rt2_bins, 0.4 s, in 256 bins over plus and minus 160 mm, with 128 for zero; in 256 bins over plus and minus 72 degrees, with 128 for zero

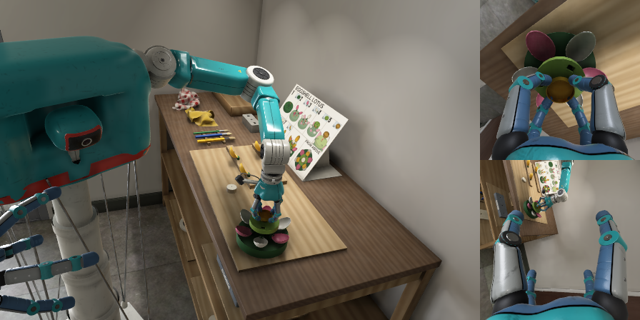R 490 -176 429, -7 97 -24, 92 15 37, 126, tips 0 -73 123, 72 0 123, 0 72 123, -72 0 123. L 391 401 116, -1 0 -100, -98 19 1, 38, tips 0 26 122, 26 0 123, 0 -25 122, -25 0 123. Base. Camera 863 -262 769, -58 64 -51, 71 70 8

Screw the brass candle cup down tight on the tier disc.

0 128 128 128 128 128 128 0 128 128 128 128 128 128 128 128 128 128 128 128 128 128 128 128 128 126 175 128 140 132 145 128 135 128 112 134 110 128 135 128 128 128
